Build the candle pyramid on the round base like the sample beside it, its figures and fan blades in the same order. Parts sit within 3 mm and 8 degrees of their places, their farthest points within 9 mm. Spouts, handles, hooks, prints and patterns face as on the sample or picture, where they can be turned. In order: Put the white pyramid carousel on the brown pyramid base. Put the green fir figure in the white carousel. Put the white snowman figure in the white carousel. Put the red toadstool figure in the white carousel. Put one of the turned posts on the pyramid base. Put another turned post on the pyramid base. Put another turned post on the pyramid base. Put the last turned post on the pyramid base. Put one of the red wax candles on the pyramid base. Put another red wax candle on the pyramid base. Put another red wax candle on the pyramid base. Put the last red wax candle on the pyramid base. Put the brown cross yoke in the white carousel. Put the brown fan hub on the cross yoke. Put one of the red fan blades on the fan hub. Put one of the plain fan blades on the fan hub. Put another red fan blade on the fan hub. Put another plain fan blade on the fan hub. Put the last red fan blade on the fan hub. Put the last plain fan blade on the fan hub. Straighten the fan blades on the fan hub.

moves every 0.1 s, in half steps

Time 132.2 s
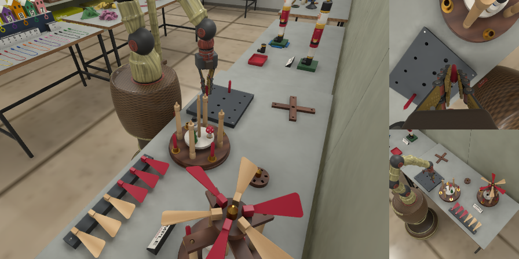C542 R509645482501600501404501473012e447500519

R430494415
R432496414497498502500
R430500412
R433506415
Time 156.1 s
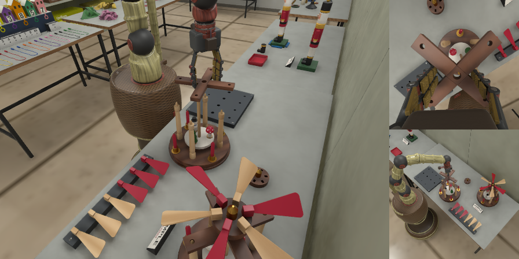C542 R506604432502600501411502455077e446497509

R455540477
R479534489
hold
hold
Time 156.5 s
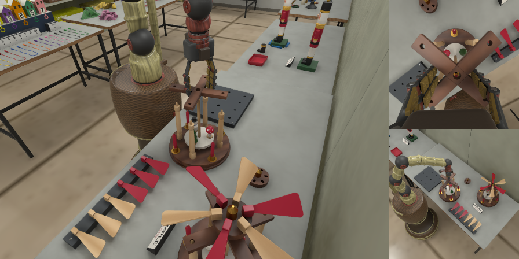C542 R502610430500600501411501455077e446498507

R498496504
hold
hold
R498496501
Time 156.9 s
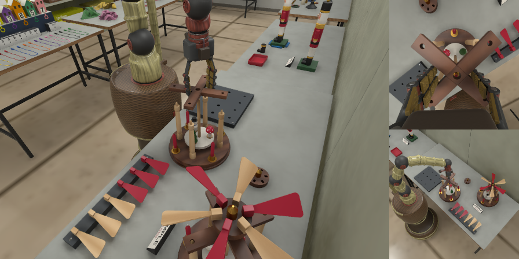C542 R502610430500600501411501455077e446497507

R498494504
hold
hold
hold
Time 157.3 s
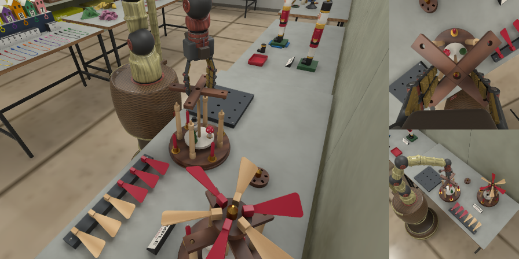C542 R502610430500600501411501455077e446497508

R501504502
R501510502
R500516503
R500520503
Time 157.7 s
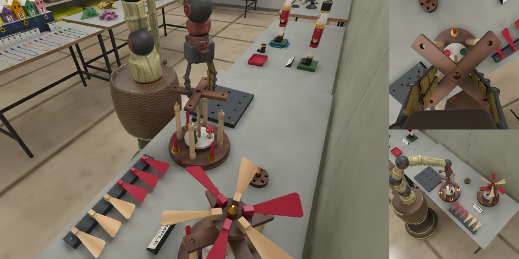C542 R502613430500600501411500455077e447498507

R497530502497498500500
R498538501
R498542501500500500500
R498540501
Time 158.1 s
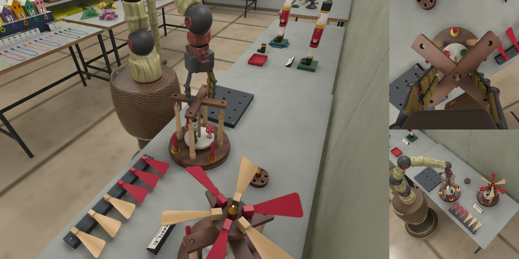C542 R502622430500600500411500454077e449499504

R498532501
R500518503
R498506504
hold
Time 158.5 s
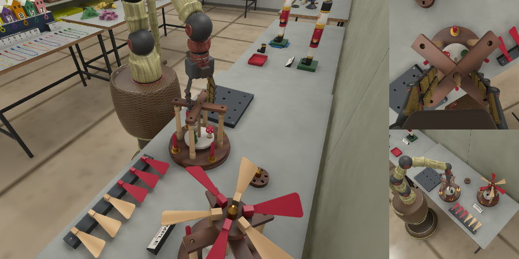C542 R502626430500600500411500454077e450501502

hold
hold
R497526502
R496550505503500500500
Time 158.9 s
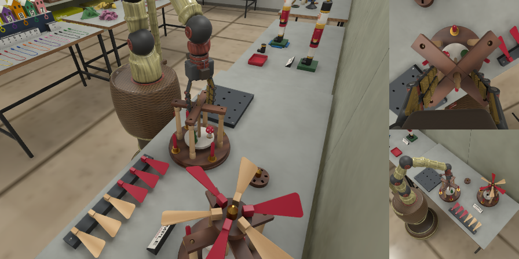C542 R502629430500600500411500454077e451501501

R496542505
R495530506
R495536506
R494542509
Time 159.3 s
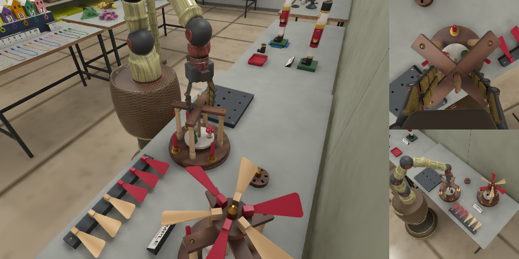C542 R502630430500600500411500454077e452502500

hold
R494542509506500501500
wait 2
R496520505503500500500
R498502501502500499514
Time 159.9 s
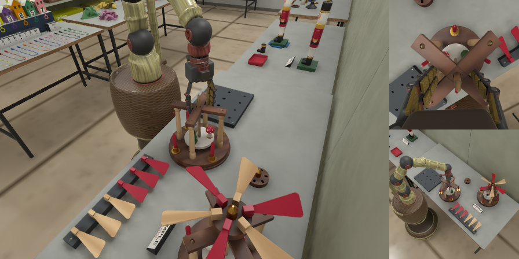C542 R502630430500600500411500454077e452502500

R498498501499500498500
hold
hold
hold
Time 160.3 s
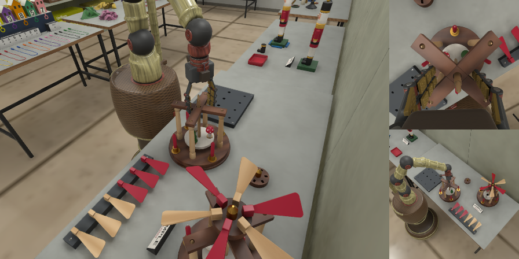C542 R502630430500600499411500455084e451502501

hold
R497492502
R498474501
R500452500500498500500
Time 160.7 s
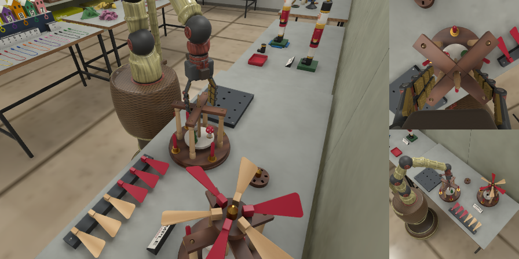C542 R502628430501600499411500454091e450501502

R506426495500496500500
R517416487500494500500
R540432467500492500500
R561466448503492500460
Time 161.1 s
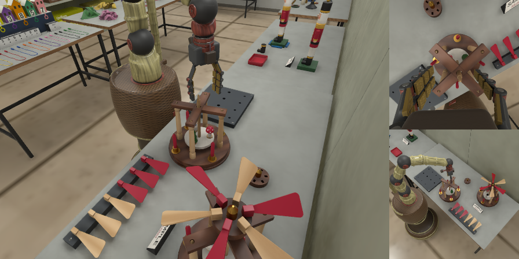C542 R508612425501600499413500450091e450499503

R574504438503492500460
R574528436500492500460
R572538440500492500500
R569540442499492498460
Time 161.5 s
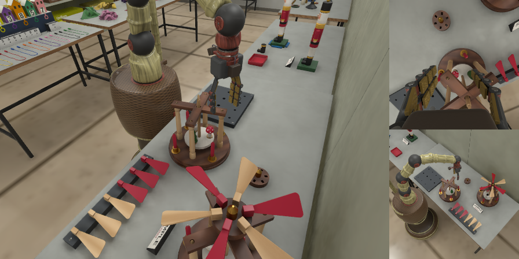C542 R525618411500600501417500445075e463506488

R569544442499494498462
R571544441497494500500
R572544442497492500500
R572546442499492498500
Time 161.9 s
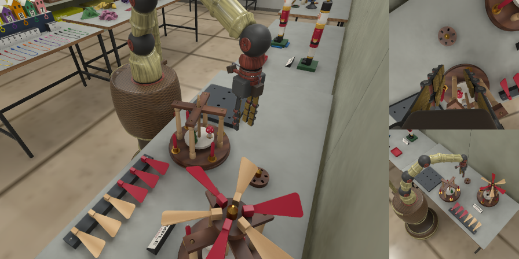C542 R540628398499600501420500441041e476518475

R569552445498494497500
R561562448498494497500
R553574457499492498500
R542584466499492498500
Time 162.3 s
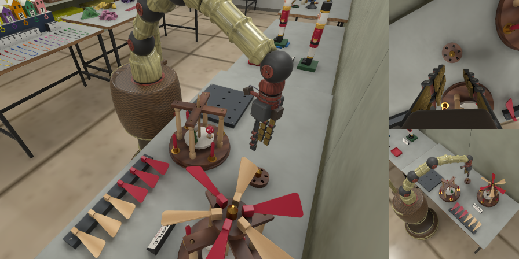C542 R553642387499600501423501436042e487534463

R530594477499494498500
R519596485497496500500
R509590496497496500500
R503574500498496497500
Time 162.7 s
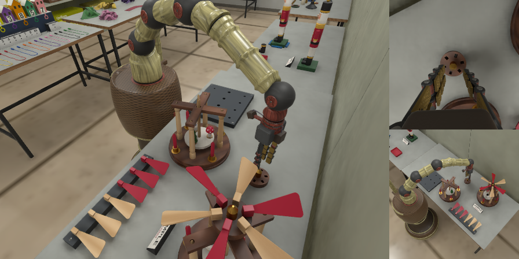C542 R557662384499600501425500434042e493548456

R500542503
hold
R500496503
hold
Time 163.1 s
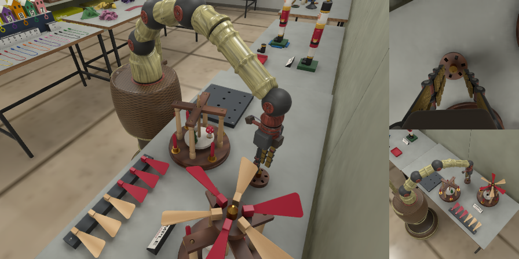C542 R557665384501600500425501434042e494550456

hold
hold
R499522506
R500546507
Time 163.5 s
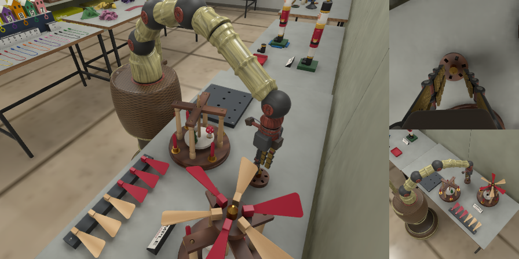C542 R557669385500600500425501434042e494551455

R500558507
R501548504498500501500
R496528505
hold
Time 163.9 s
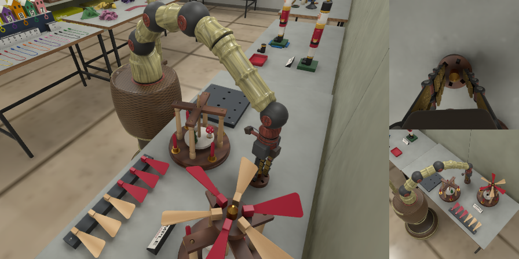C542 R557678385500600500425500434042e496556454

hold
R500496503500500500460
R501496502500500500460
R500496503500500500460
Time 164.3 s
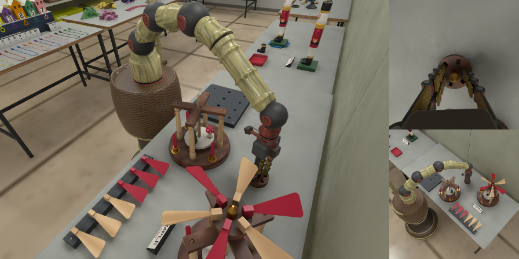C542 R557678385500600500425500434042e496556454

hold
R497496502500500500460
R498496501
hold
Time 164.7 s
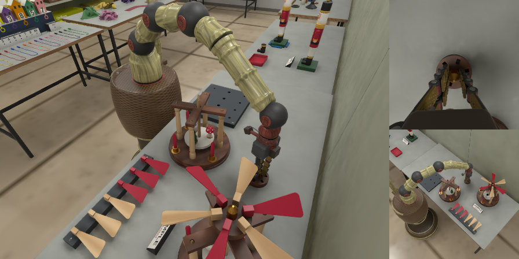C542 R557678385500600500425500434022e496556454

hold
hold
hold
hold
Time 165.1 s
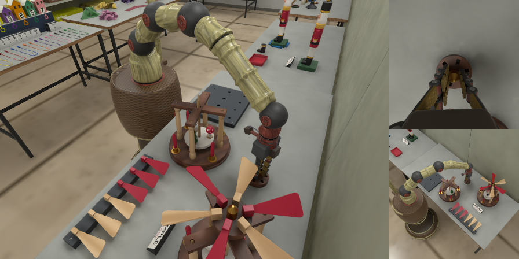C542 R557678385500600500425500434021e496557454

hold
hold
hold
R499494506
hold
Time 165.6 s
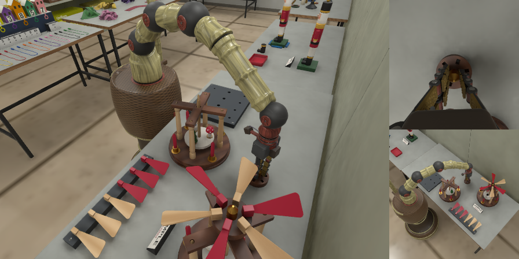C542 R557678385500600500425500434021e496556454

R500494503
hold
hold
R500482503
R500464503
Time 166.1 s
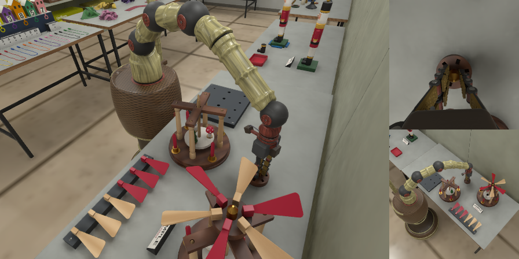C542 R557676385500600500425500434021e496556454

R500434503500496500500
R498410504500492500500
R497394502500490500500
R492392506500490500500
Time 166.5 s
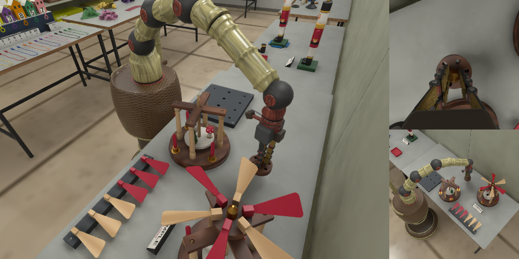C542 R557657385500600500429500429021e493546457

R487392513500488500500
R479396519501488502500
R466402528501486502500
R455408537500486500500
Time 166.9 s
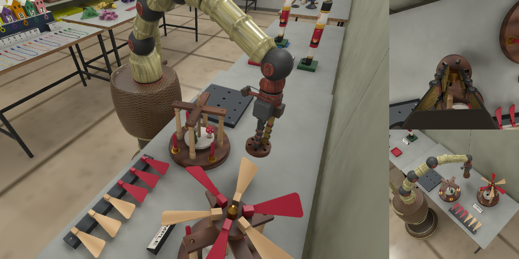C542 R552636389500600500437500423021e487533464

R446416544500486500500
R438426550501484502500
R433436554501484502500
R431438555501484502500
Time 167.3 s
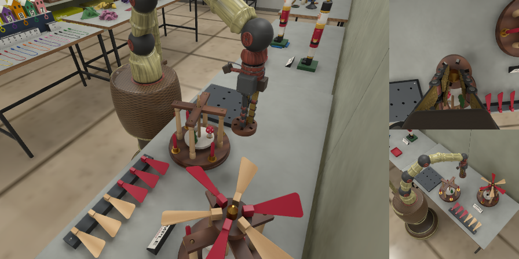C542 R538621400501600499446500416021e475518475

R428440558501484502500
R429440559501484502500
R431440558501484502500
R430442556501484502500
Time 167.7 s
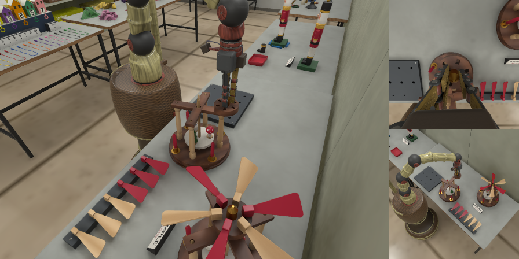C542 R523609412501600499457500410021e462506489

R428442558502484503500
R427444559502484503500
R425452560501482502500
R427468559501480502500
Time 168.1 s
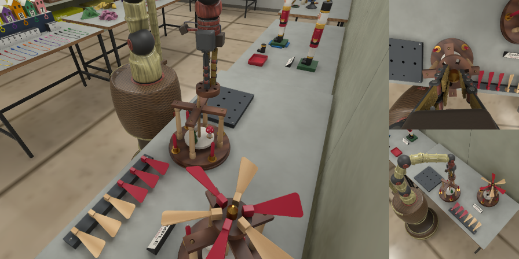C542 R508598424501600500469500405021e449498504

R442504547501482502500
R462534529501486502500
R483534513501492502500
hold
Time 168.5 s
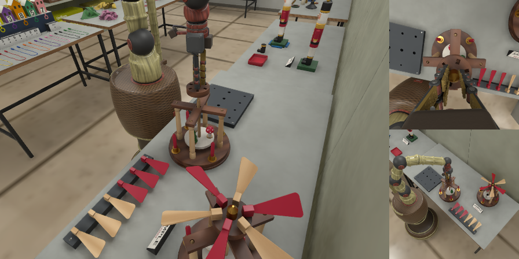C542 R501604430500600500477500403021e444497510

hold
hold
hold
hold
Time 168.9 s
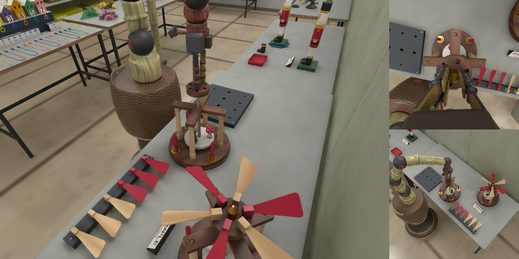C542 R501603430500600500477500403021e444496510

R499506498
R499516498
R500520500
R498516501
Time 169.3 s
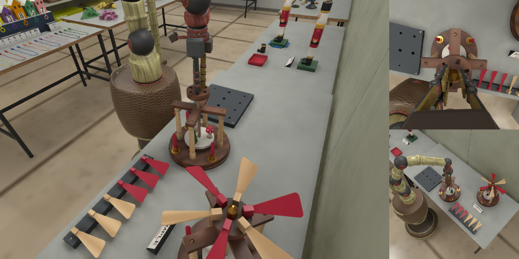C542 R501607429500600500477500403021e445497509

R498514501
R497516502
R497518502
R497526502
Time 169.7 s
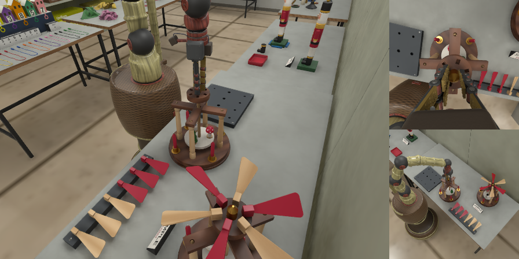C542 R501609429501600500477500403021e446497508

R497532502
R496536505504500502500
R495536506
R495538506504498502500
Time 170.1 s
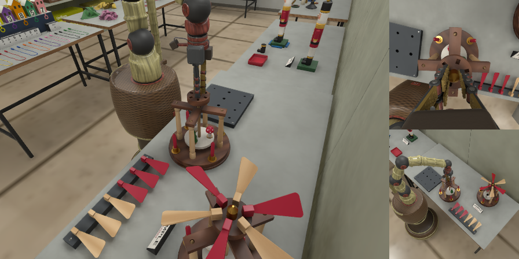C542 R501612429500600500477500403021e447498506

R493540508
R495542506
hold
R494542505504500502500
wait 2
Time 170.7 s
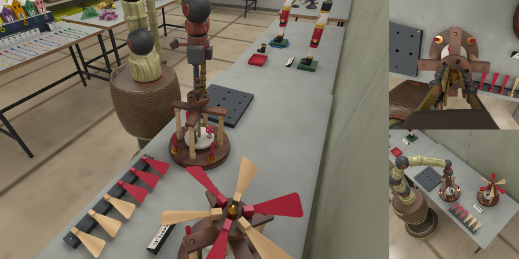C542 R501612429500600500477500403021e447498506

R495518504503500500500
R497500502500500500512
R497496502
hold
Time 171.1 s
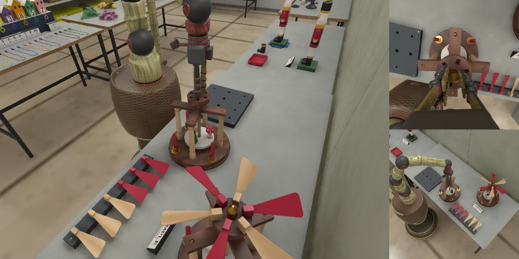C542 R501612429500600500477500403022e447498507

hold
hold
hold
R498494501
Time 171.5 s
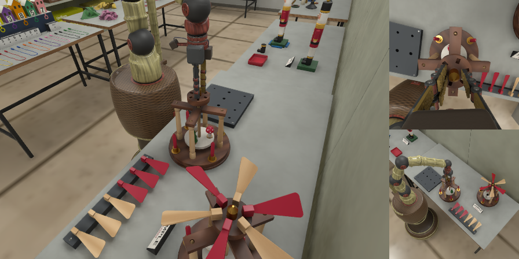C542 R501612429500600500477500403033e446498507

R498478501
R496456501
R486428495500502500500
R471416489501506502500
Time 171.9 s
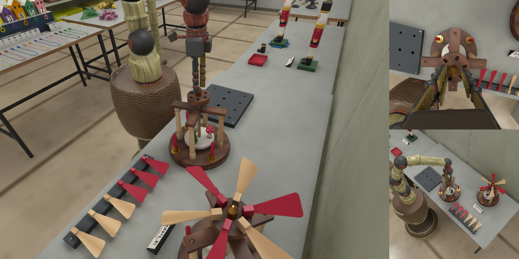C542 R500604429500600500477500403033e444497509

R445452477501508502500
R420508465501508504500
R414550460501506504500
R420568461500506503500
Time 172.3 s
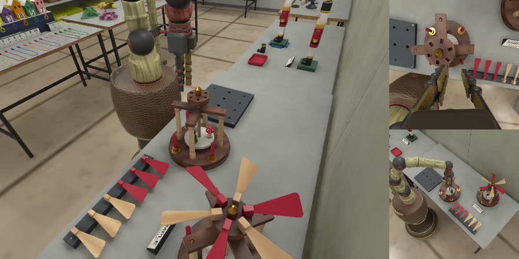C542 R485602422498600501471501404033e442496508

R423574466500506503500
R423574468500506503500
R423574468500506503500
R422574467500506503500
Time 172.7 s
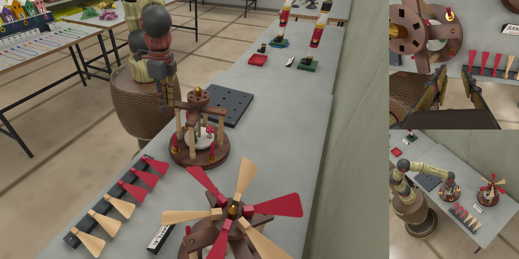C542 R469619414498600502467501406033e441499500

R424574467500506503500
R426578469498506504500
R433582471498504504500
R441588475500504503500
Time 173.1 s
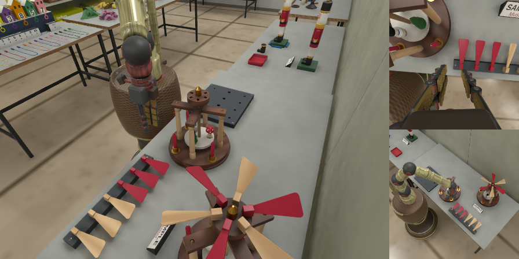C542 R454636407496600503463501407033e439505488

R450596481500506503500
R462600486498506504500
R477594493
R489580499498502501500
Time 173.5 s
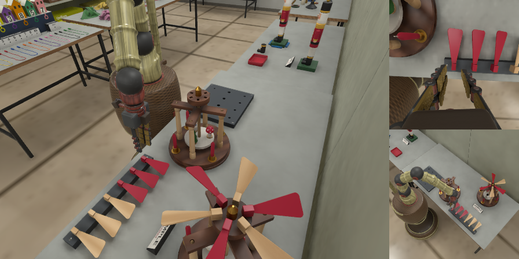C542 R445657403495600504459501409033e439513474

R494546502
R498514501
hold
hold
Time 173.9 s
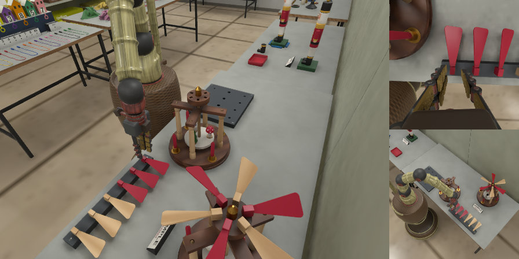C542 R445663403495600503459501409033e439516471

R503518508498500501500
R507540510
R504550509
R502542503
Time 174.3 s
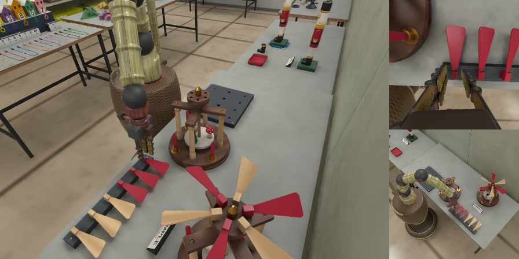C542 R446670403494600503459500409033e440520467

R499524506
hold
hold
R500496503500500500467
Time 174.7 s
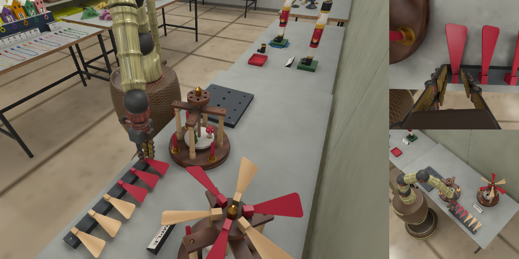C542 R446674404494600503459500409033e440521466

hold
hold
hold
hold
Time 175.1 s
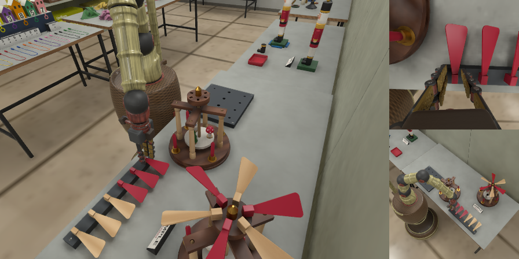C542 R446674404494600503459500409031e441521465

hold
hold
hold
hold
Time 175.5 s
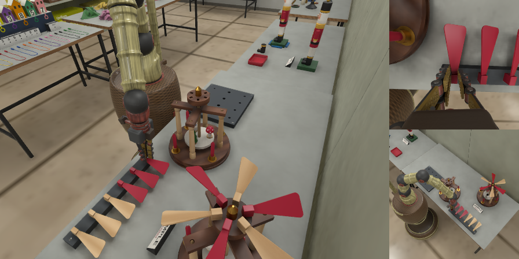C542 R446673404494600503459500409016e441521465

hold
hold
hold
hold
